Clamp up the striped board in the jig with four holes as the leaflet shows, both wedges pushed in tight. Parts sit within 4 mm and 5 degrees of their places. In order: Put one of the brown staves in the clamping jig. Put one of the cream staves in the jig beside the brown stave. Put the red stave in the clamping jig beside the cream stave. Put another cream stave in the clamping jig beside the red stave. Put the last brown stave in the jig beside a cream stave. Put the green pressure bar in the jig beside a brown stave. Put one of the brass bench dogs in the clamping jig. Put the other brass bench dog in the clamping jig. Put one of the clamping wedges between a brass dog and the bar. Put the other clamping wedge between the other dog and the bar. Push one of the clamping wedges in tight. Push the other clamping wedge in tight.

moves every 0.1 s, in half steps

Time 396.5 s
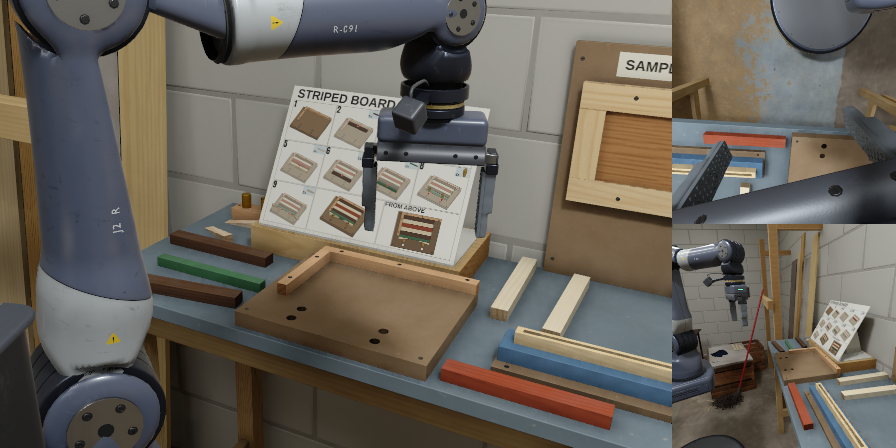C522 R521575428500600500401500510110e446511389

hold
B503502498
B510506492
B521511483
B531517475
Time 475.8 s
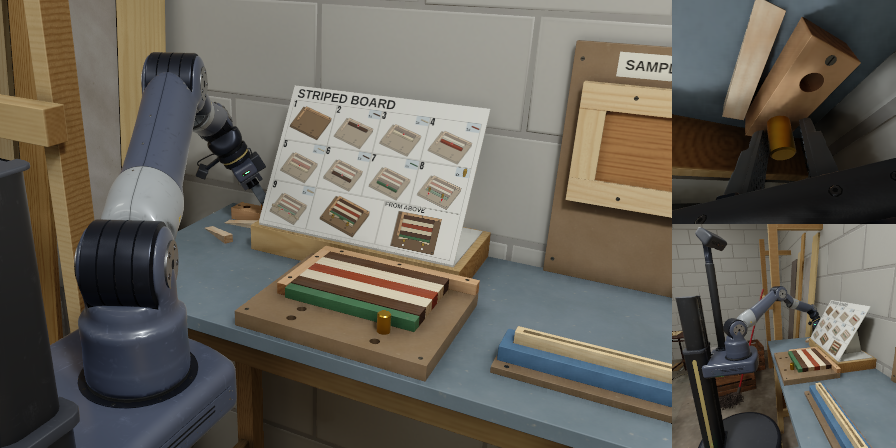C522 R458643624548586515469500595033e430557537

hold
R501496496
hold
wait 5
R501496496
R503494494
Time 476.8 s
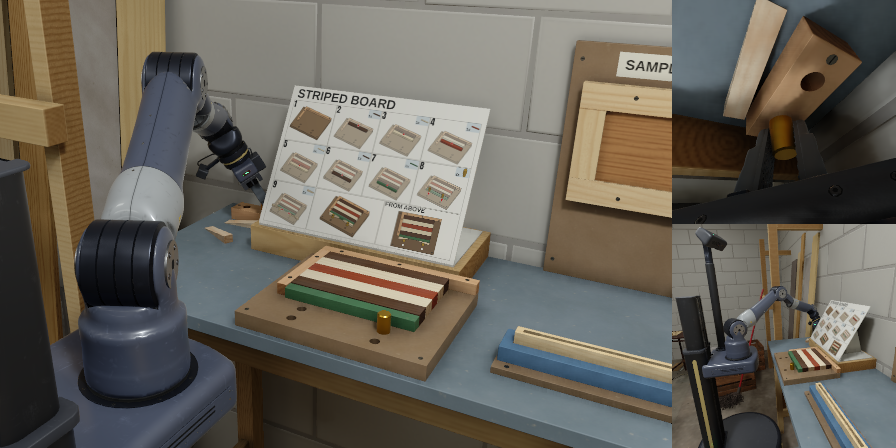C522 R458643623548586515469500595021e430557537

hold
hold
R501498499
R501496499
R500482497
R500462497
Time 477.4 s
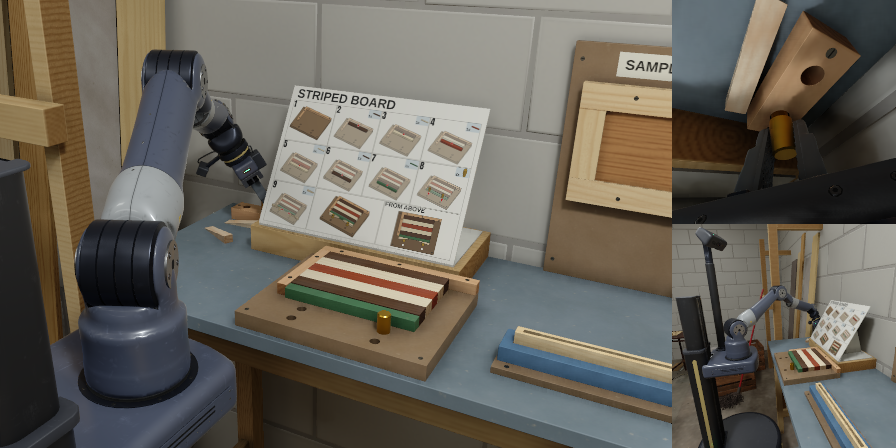C522 R458641623548586515469500595021e430556537

R500438497
R501424493500502500500
R498424458500520500500
R494440417500538500500
R491458390500550500500
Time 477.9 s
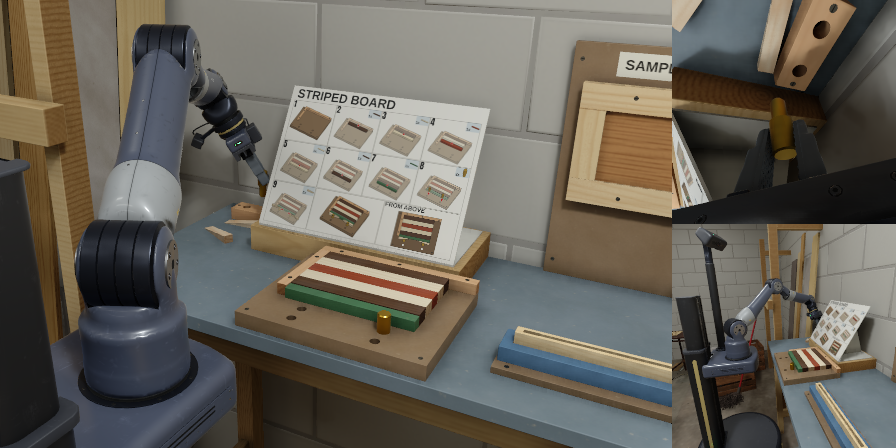C522 R457624612550586507487500599021e429545529

R490472379500556500500
R487478373500560500500
R487480373499560501500
R492482374499558501500
R499484375500558500500
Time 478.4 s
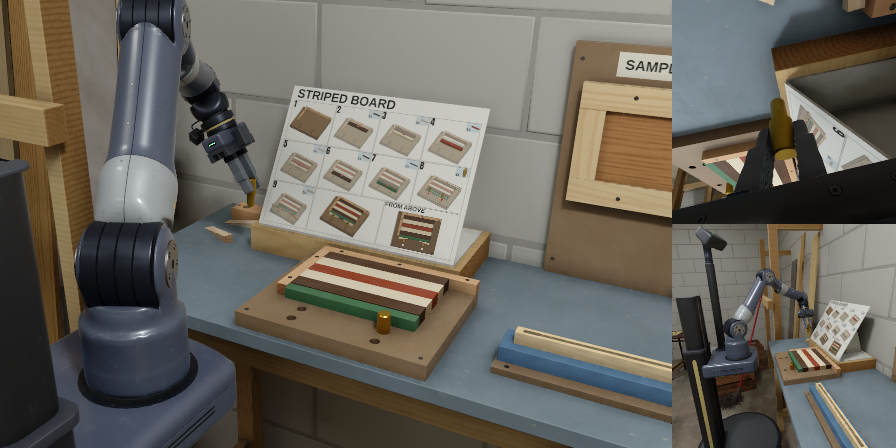C522 R455618579546587481539499592021e429531515

R514492376500560500500
R530500379499560501500
R542504382499560501500
R549506383499558501500
R550508384499558501500
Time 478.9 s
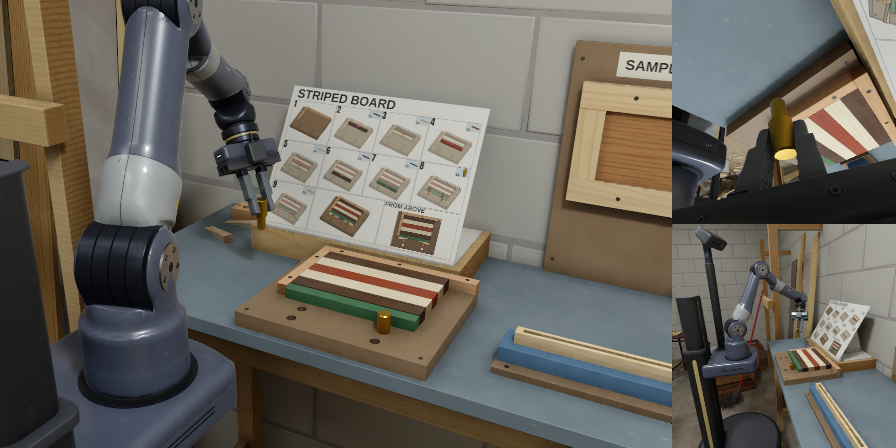C522 R465619548528587460581500558021e435522502

R552508382501560501500
R549508388501558501500
R549508388500558500500
R546510391499556501500
R545516396499556501500
